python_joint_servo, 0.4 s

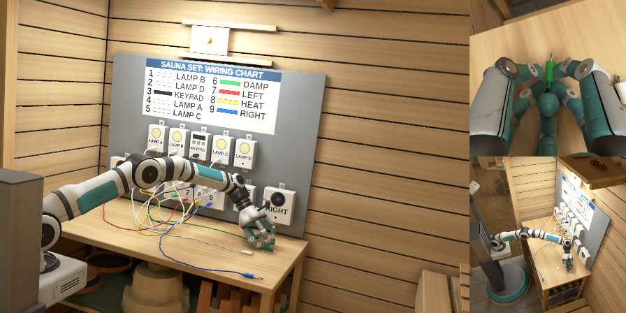R joints 26 60 46 136 -69 60, 677 -485 18, -14 -66 -74, -36 73 -58, 23, tips 0 -24 147, 24 -8 147, 8 10 147, 13 -17 93, -9 -3 146. Torso joints 588. Base. Camera -893 -927 609, 92 35 -17, 37 -92 11
arm.servo_j([0.457, 1.043, 0.805, 2.370, -1.200, 1.048])
arm.gripper.move(0.023)
arm.move_thumb(0.000, -0.024, 0.147)
arm.move_index(0.024, -0.008, 0.147)
arm.move_middle(0.008, 0.010, 0.147)
arm.move_ring(0.013, -0.017, 0.093)
arm.move_little(-0.009, -0.003, 0.146)
torso.move(0.588)
base.move(0.000, 0.000, 0.000)

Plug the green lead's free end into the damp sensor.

arm.gripper.move(0.016)
arm.move_thumb(0.000, -0.025, 0.147)
arm.move_middle(-0.002, -0.002, 0.140)
arm.move_ring(0.013, -0.017, 0.094)
arm.move_little(0.004, 0.002, 0.138)
